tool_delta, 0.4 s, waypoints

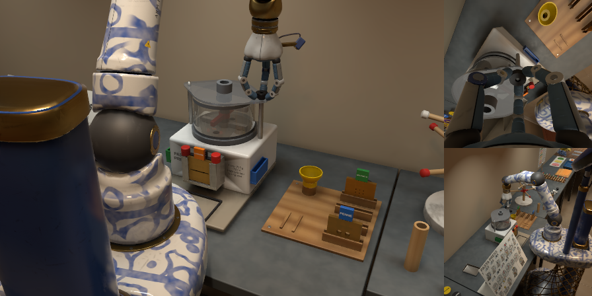R 90 396 990, -1 100 0, -25 -1 -97, 22, tips 0 -19 145, 17 7 146, -16 11 145. Base. Camera 654, -1 48 88, 100 2 0

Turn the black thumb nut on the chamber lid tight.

R500499498501500500503t500498500i501500500m499500500 B500500500
